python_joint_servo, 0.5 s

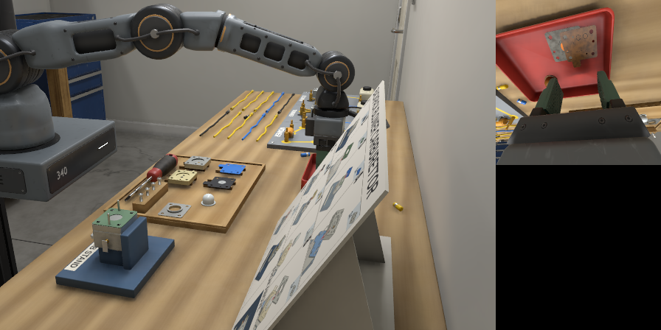R joints -9 72 36 0 72 13, 692 103 874, 0 0 -100, -6 -100 0, 59. Torso joints 504. Base. Camera 707 -832 1221, -18 92 -36, 98 20 1
arm.servo_j([-0.162, 1.256, 0.627, -0.001, 1.255, 0.224])
arm.gripper.move(0.059)
torso.move(0.504)
base.move(0.000, 0.000, 0.000)

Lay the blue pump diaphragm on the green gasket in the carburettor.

arm.servo_j([-0.196, 0.850, 1.350, -0.001, 0.940, 0.259])
arm.gripper.move(0.061)
